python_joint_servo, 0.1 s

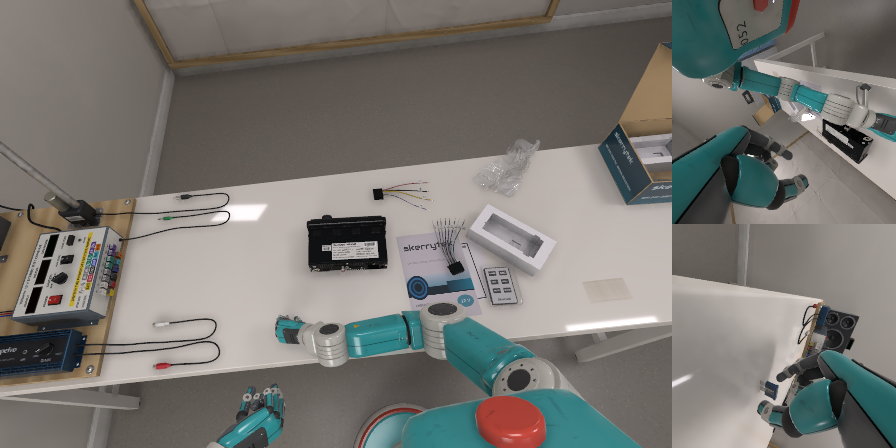R joints 38 21 -56 88 -2 -51 -7, 435 -50 18, 59 -40 -70, 56 83 0, 14, tips 10 15 82, 10 47 83, 4 29 49, -7 26 44, -14 26 39. L joints 97 63 -71 121 -53 52 78, 312 57 288, 66 -52 -54, 68 73 13, 10, tips 9 -17 82, 10 -45 83, 4 -29 49, -6 -27 44, -14 -25 40. Torso joints 407. Camera 181 4 808, 36 -33 -87, -77 -64 -7
right.servo_j([0.666, 0.359, -0.984, 1.539, -0.036, -0.889, -0.126])
right.gripper.move(0.014)
right.move_thumb(0.010, 0.015, 0.082)
right.move_index(0.010, 0.047, 0.083)
right.move_middle(0.004, 0.029, 0.049)
right.move_ring(-0.007, 0.026, 0.044)
right.move_little(-0.014, 0.026, 0.039)
left.servo_j([1.692, 1.108, -1.242, 2.112, -0.925, 0.916, 1.359])
left.gripper.move(0.010)
left.move_thumb(0.009, -0.017, 0.082)
left.move_index(0.010, -0.045, 0.083)
left.move_middle(0.004, -0.029, 0.049)
left.move_ring(-0.006, -0.027, 0.044)
left.move_little(-0.014, -0.025, 0.040)
torso.move(0.407)

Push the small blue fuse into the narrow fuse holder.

right.gripper.move(0.006)
right.move_thumb(0.010, 0.020, 0.082)
right.move_index(0.010, 0.042, 0.083)
left.move_thumb(0.010, -0.017, 0.082)
